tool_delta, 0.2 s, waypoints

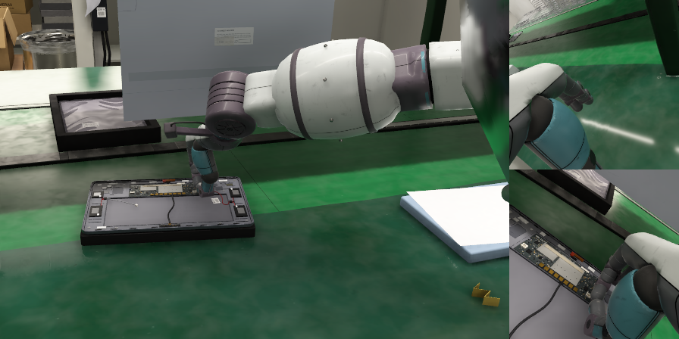R -78 501 971, -2 100 6, -27 -6 96, 0, tips 25 49 133, 28 67 135, 9 55 84. L -362 285 431, 0 100 0, 91 0 -42, 119, tips 22 14 152, 30 -130 154, 6 -130 154. Camera 534, 2 42 91, 100 -5 0

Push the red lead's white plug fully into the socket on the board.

R500510502500498517500t501502499i500498499m500500501 L499500500
